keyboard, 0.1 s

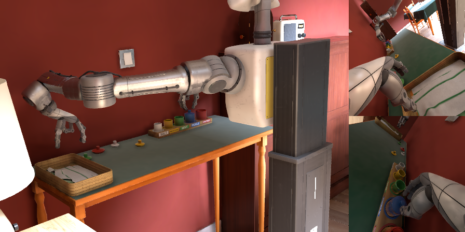R 57 488 2139, -4 100 8, -93 0 -38, 28, tips 15 28 134, 25 73 135, 7 73 135, -11 43 71. L -426 471 1540, 0 100 0, -75 0 -67, 87, tips 10 -1 135, 26 -104 136, 6 -104 135, -11 -43 72. Base. Camera 596, -1 24 97, 100 4 0

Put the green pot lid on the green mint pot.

R> d2 r5 s2 L> d2 f2 w10 q1 x10 thumb 1 -3 0 index 0 3 0 middle 0 4 0
